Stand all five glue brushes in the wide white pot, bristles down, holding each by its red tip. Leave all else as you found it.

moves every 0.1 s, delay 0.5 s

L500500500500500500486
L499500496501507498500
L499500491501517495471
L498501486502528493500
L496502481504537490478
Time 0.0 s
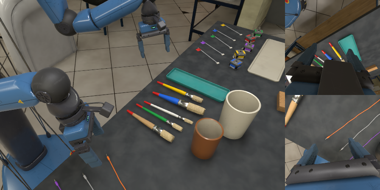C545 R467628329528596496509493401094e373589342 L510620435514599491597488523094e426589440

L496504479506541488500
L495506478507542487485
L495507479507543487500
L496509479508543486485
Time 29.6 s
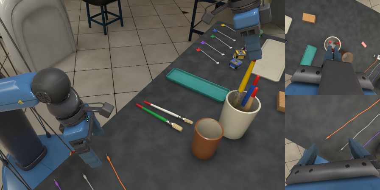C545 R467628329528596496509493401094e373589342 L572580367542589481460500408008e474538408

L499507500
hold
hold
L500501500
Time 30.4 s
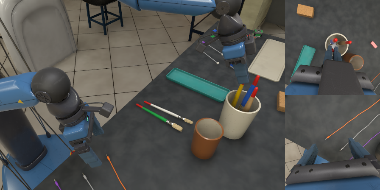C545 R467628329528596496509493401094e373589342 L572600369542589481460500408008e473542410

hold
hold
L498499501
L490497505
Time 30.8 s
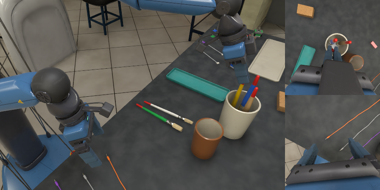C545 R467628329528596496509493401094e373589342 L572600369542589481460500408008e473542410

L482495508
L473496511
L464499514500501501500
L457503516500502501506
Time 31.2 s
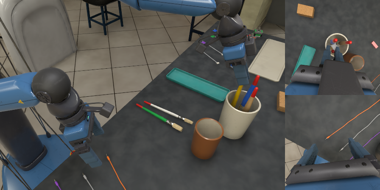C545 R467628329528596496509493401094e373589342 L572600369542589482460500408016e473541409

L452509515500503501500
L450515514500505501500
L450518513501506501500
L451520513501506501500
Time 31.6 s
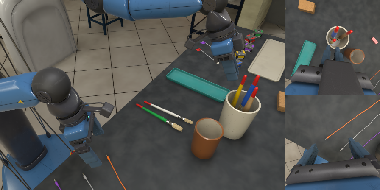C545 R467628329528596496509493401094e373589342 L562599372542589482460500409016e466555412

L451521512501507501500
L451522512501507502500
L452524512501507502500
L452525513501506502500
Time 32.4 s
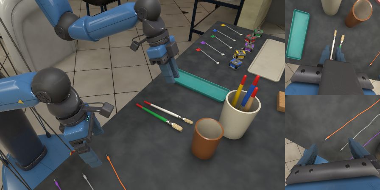C545 R467628329528596496509493401094e373589342 L520613384537590477446501416022e431586426

L481531503500501501500
L493524500
L499512499
hold
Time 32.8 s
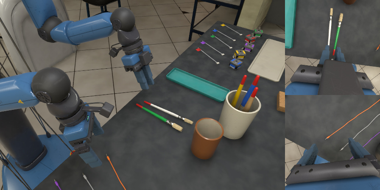C545 R467628329528596496509493401094e373589342 L500625389534591475439500421022e412592434

hold
hold
hold
L503509497500500499500
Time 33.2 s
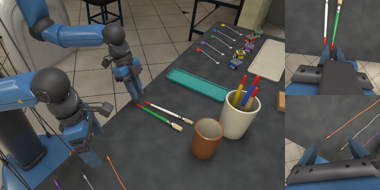C545 R467628329528596496509493401094e373589342 L493637390532591474438500422022e402594438

L507519494
L507521493
L506517494
L504512496
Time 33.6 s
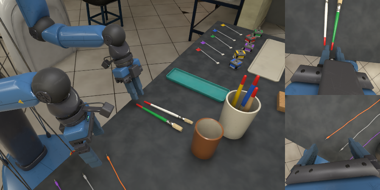C545 R467628329528596496509493401094e373589342 L493637390532591474438500422022e402594438

L503506498
L501502499
hold
hold
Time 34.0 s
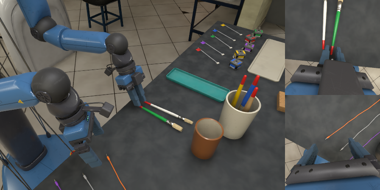C545 R467628329528596496509493401094e373589342 L496644387533591474438500422022e404594437

L500500500501500500478
hold
hold
hold
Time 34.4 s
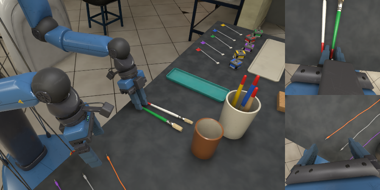C545 R467628329528596496509493401094e373589342 L497647386533591474438500422022e405593436

hold
hold
hold
hold
hold
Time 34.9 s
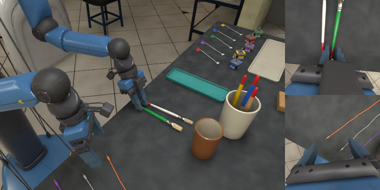C545 R467628329528596496509493401094e373589342 L497647386533591475438501422020e405593436

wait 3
L500494500499500500509
L500486500
L501476499499500500500
L503467497499500499500
L507457494498500498500
L512451491497500496509
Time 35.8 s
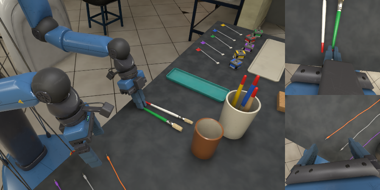C545 R467628329528596496509493401094e373589342 L497647386533591475438501422006e405593436

L518450486496500494500
L522452483494500493500
L526454481493500493500
L527455481494500492500
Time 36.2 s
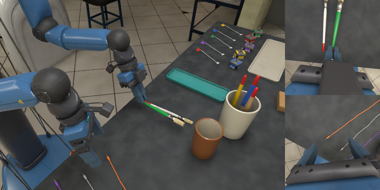C545 R467628329528596496509493401094e373589342 L497637386534590473438500421007e406593436

L527454484495500493500
L527453487495500494500
L529454490496499496500
L531456493498497498500
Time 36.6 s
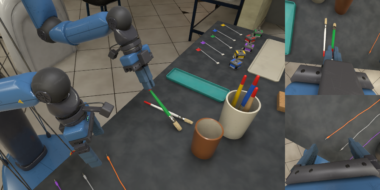C545 R467628329528596496509493401094e373589342 L505615380541585468438500421007e413592432

L533458494500493499500
L535460494500491500500
L537461494500490500500
L538463494501489501500
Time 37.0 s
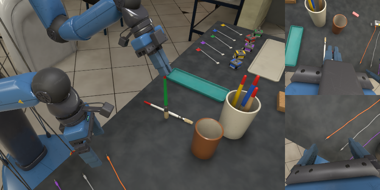C545 R467628329528596496509493401094e373589342 L517595373550578461438500421007e425588427

L539467493503490505500
L538473493504492508500
L533483495504495508500
L525492496503498507500
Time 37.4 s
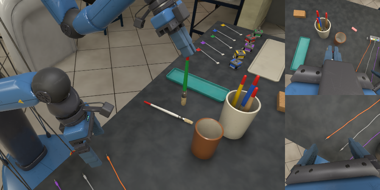C545 R467628329528596496509493401094e373589342 L532576370554576464445500416007e442579419

L513497498
hold
hold
hold
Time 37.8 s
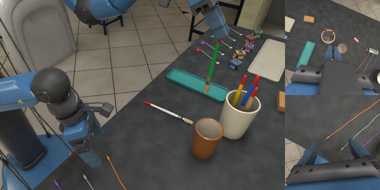C545 R467628329528596496509493401094e373589342 L549562368553581475458500409007e460561410

hold
L500500500
L505500498500500500492
L514499494500500498500
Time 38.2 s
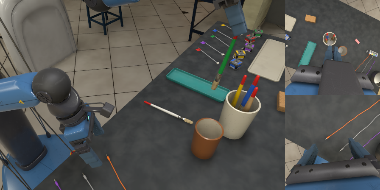C545 R467628329528596496509493401094e373589342 L556560367548585479460499408007e466552408

L522499490499500496500
L528501486499500495500
L527504487499500495500
L519507490500500496500
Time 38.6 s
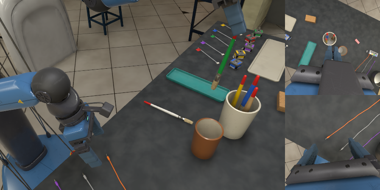C545 R467628329528596496509493401094e373589342 L556560367548585478460499408007e466552408

L510507494
hold
L500500500
hold
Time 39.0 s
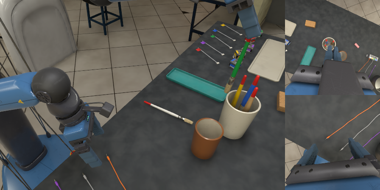C545 R467628329528596496509493401094e373589342 L565560363552583478460501408006e469546406

hold
L499509499500500498500
L498521497
L495533494500500497500
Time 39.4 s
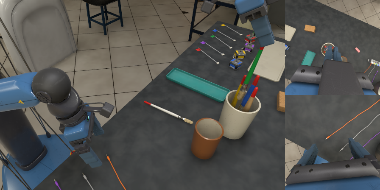C545 R467628329528596496509493401094e373589342 L571563360554581478460502408006e471542405

L492540493501500496500
L491544493502500496500
L492544493502500497500
L494541495502500498500
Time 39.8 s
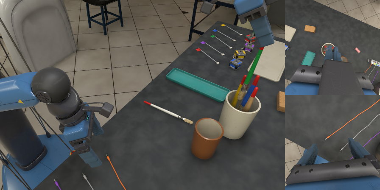C545 R467628329528596496509493401094e373589342 L571564360555580478460502408006e470544405

L497535498501500498500
L498526500
L499516500
L499508500
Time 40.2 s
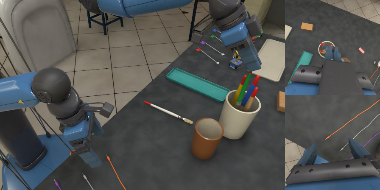C545 R467628329528596496509493401094e373589342 L568582357559578479460506408006e464553405

hold
hold
hold
L500501500500500500510
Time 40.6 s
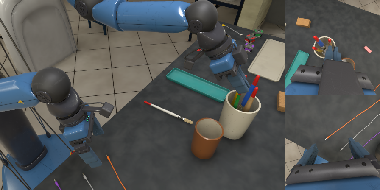C545 R467628329528596496509493401094e373589342 L566597355561577481460509409006e460558405

L500501500500500500508
hold
hold
hold
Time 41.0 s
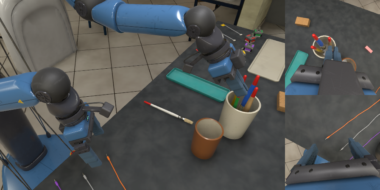C545 R467628329528596496509493401094e373589342 L566599355561576480460509409006e460558405

hold
L498498501
L488496506
L477495511
L466498516500500501500
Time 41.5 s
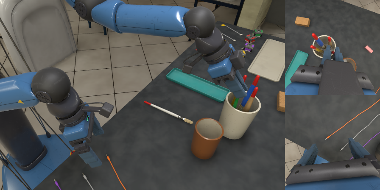C545 R467628329528596496509493401094e373589342 L566600355561576481460509409014e460558405

L458501521500501501508
L456507524501502502500
L457513525500503503500
L458517526500503504500
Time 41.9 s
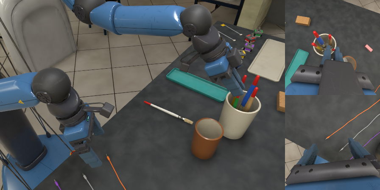C545 R467628329528596496509493401094e373589342 L563599357561576481460509409014e458561406

L459520526500503505500
L460522526500504505500
L460523526500504505500
L460524526500504505500
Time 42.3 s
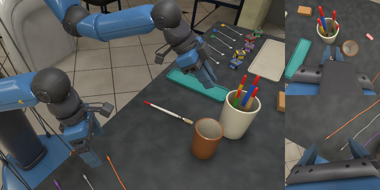C545 R467628329528596496509493401094e373589342 L545600366559578480458508409022e445576414

L461525525501504505500
L462527524500503504500
L464529523500503504500
L468532521
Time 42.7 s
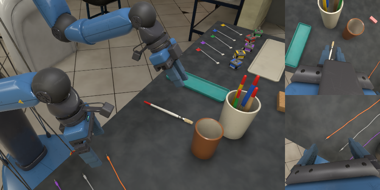C545 R467628329528596496509493401094e373589342 L526609377553581476453505412022e430586424

L474534517500501502500
L485531510
L495525503
L500514500
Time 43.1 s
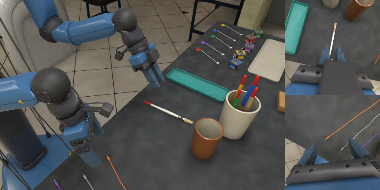C545 R467628329528596496509493401094e373589342 L509621388546585473448501414022e413592433

hold
hold
hold
hold
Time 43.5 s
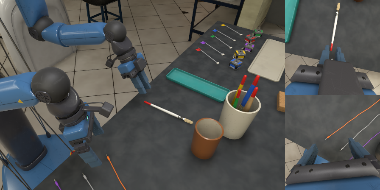C545 R467628329528596496509493401094e373589342 L500635394543586473447500415022e401594439

hold
L505509497
L509518494
L510519493500501500500
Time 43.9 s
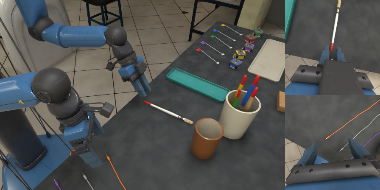C545 R467628329528596496509493401094e373589342 L500637394543586473447500415022e400594439

L509516494
L505512496
L503506498
L501502500
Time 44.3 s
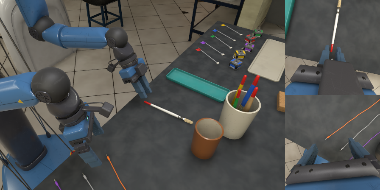C545 R467628329528596496509493401094e373589342 L501640393543586473447500415022e401594439

hold
hold
L500500500500500500478
hold
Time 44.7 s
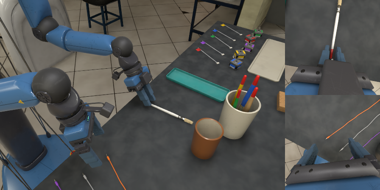C545 R467628329528596496509493401094e373589342 L505646390543586472446500416022e405593437

hold
hold
hold
hold
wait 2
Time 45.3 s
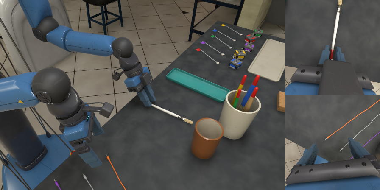C545 R467628329528596496509493401094e373589342 L505647390543586472446500416022e406593437

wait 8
L500494500500500500509
L500488500
L501479499499500500500
L503470498499500499500
L507461496499500498500
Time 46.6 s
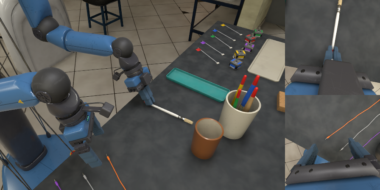C545 R467628329528596496509493401094e373589342 L505647390543586472446500416006e406593437

L511455493498500497509
L516453489497500495509
L520454487496500494500
L524455485495500493509
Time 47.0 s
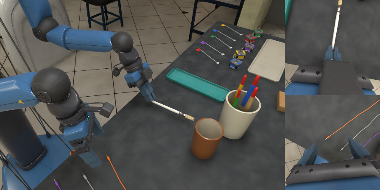C545 R467628329528596496509493401094e373589342 L505639390543586472446500416006e406593437

L526457484495500492500
L525456485495500493500
L523455487496500494500
L521454490497500495500
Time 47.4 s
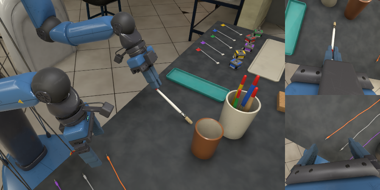C545 R467628329528596496509493401094e373589342 L511620387549582469446500416007e410593435

L519453492498499497500
L519453493499497499500
L521454493500496500500
L525457492500494500500
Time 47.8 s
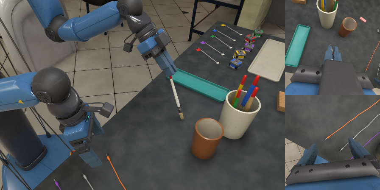C545 R467628329528596496509493401094e373589342 L522600380557574463446500416007e420590430

L528460491500493501500
L532467490502494504500
L535475489505495508500
L533484490506497511500
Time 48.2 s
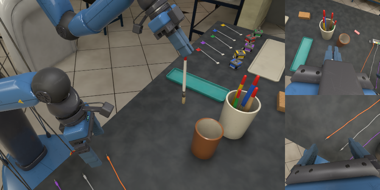C545 R467628329528596496509493401094e373589342 L531580377561571463449500414007e433585425

L528491491506498513500
L521496494505498511500
L513498497504499508500
L506500499
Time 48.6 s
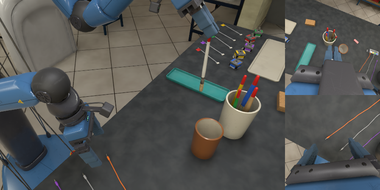C545 R467628329528596496509493401094e373589342 L545564373560574471457499410007e450573417

hold
hold
hold
L507499496499500497492
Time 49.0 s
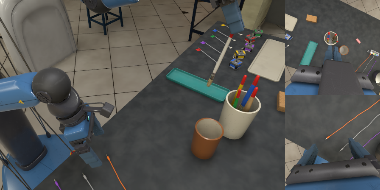C545 R467628329528596496509493401094e373589342 L556560369548585479460500408007e466554409

L515498492497500494500
L522498488496500491500
L527500486495500490500
L523504488496500492500
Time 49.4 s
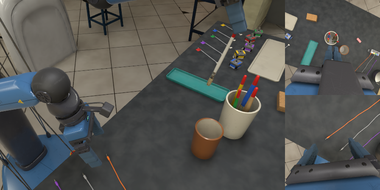C545 R467628329528596496509493401094e373589342 L557560369545587480460500408007e468550409

L516507492498500495500
L508505496
hold
hold
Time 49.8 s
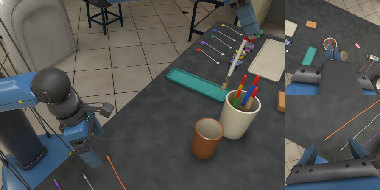C545 R467628329528596496509493401094e373589342 L565560365554581476460500408006e468549408

hold
hold
hold
L499510501499500499500
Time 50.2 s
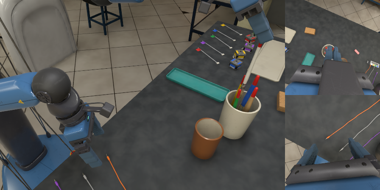C545 R467628329528596496509493401094e373589342 L571562362558577474460500408006e469547408

L497522502499500498500
L494533504499500497500
L491539505498500496500
L489544506498500496500
L490544505499500496500
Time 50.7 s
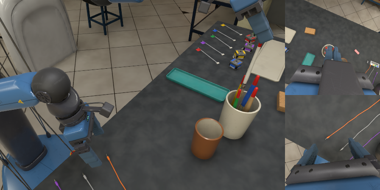C545 R467628329528596496509493401094e373589342 L571562362558577474460500408006e469547408

L494540503499500497500
L496536502499500498500
L498526501
L499518500
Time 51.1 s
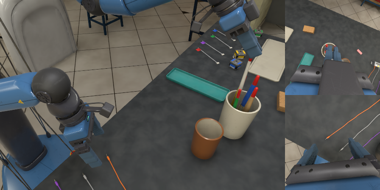C545 R467628329528596496509493401094e373589342 L569576364562574473460500408006e463558411

L500508500
hold
hold
L500501500500500500510
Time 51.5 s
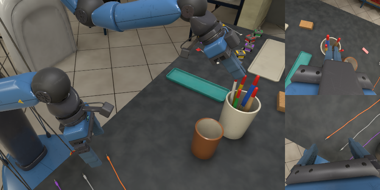C545 R467628329528596496509493401094e373589342 L566594365565570472460500408006e456567414

L500501500500500501509
hold
hold
hold
